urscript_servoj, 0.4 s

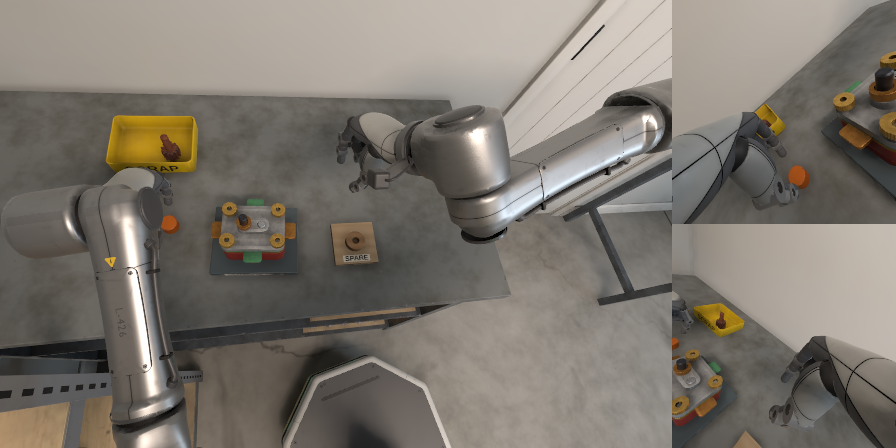R joints 67 36 -87 119 26 -79 109, 581 25 1048, 3 17 -99, 100 2 3, 23, tips 14 24 134, 16 78 136, 7 47 80, -11 44 71. L joints 18 19 1 95 31 -76 -16, 649 342 916, 0 -1 -100, -92 39 0, 27, tips 14 -21 134, 16 -81 135, 7 -47 80, -11 -44 71. Torso joints 886. Base. Camera 329 208 1506, 33 -26 -91, -33 -93 15
servoj([1.1753, 0.6269, -1.5230, 2.0729, 0.4462, -1.3720, 1.8941]) # right
rq_move(199) # right
set_thumb([0.014, 0.024, 0.134]) # right
set_index([0.016, 0.078, 0.136]) # right
set_middle([0.007, 0.047, 0.080]) # right
set_ring([-0.011, 0.044, 0.071]) # right
servoj([0.3098, 0.3377, 0.0207, 1.6497, 0.5454, -1.3261, -0.2864]) # left
rq_move(189) # left
set_thumb([0.014, -0.021, 0.134]) # left
set_index([0.016, -0.081, 0.135]) # left
set_middle([0.007, -0.047, 0.080]) # left
set_ring([-0.011, -0.044, 0.071]) # left
set_torso([0.886])
set_base([0.000, 0.000, 0.0000])

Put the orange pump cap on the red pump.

rq_move(200) # right
set_middle([0.007, 0.047, 0.079]) # right
servoj([0.3076, 0.3443, 0.0157, 1.6291, 0.5682, -1.3082, -0.3194]) # left
set_index([0.016, -0.080, 0.135]) # left
set_middle([0.006, -0.047, 0.080]) # left
set_ring([-0.011, -0.043, 0.071]) # left
set_base([0.000, 0.000, -0.0001])
